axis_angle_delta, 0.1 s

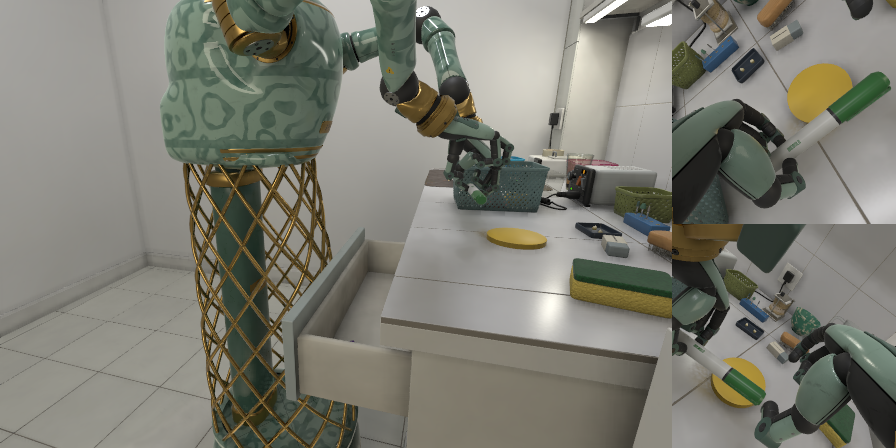R 417 -72 870, 21 27 -94, 96 12 25, 32, tips 13 9 91, 13 70 91, 5 36 62. L 415 30 817, -28 -15 -95, -95 -11 29, 4, tips 14 -26 90, 16 -49 91, 6 -38 53. Camera 359 -691 957, -28 92 -28, 96 29 -1

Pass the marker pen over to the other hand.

right position: 0.3 0.8 -2.6; rotation: 0.03 0.02 -1.00 2.5; gripper: 2.5; thumb: 0.0 0.5 0.0; index: 0.0 -0.5 0.0; middle: 0.0 0.0 -0.1
left position: 0.0 0.0 0.0; gripper: 0.0; thumb: 0.2 -1.6 -0.9; index: 0.3 1.6 -1.0; middle: 0.0 0.0 0.0
